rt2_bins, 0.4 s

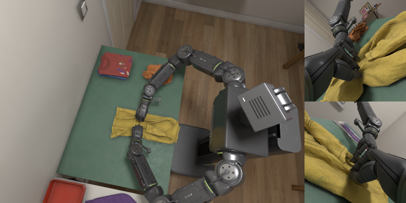R 466 -30 25, 4 34 -94, 10 93 35, 0, tips 14 32 105, 17 43 106, 3 41 105, -11 40 102, -24 42 92. L 467 34 25, 3 -34 -94, -9 94 -34, 0, tips 13 -31 105, 18 -44 106, 3 -44 107, -11 -40 102, -24 -41 92. Base. Camera 422 274 1155, 1 -36 -93, -98 -19 7

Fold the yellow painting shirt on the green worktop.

0 128 128 128 128 128 128 165 127 111 131 128 143 129 128 141 129 128 136 128 129 137 128 128 128 128 128 128 128 163 127 146 131 128 113 129 129 117 128 128 118 128 129 119 128 128 128 128
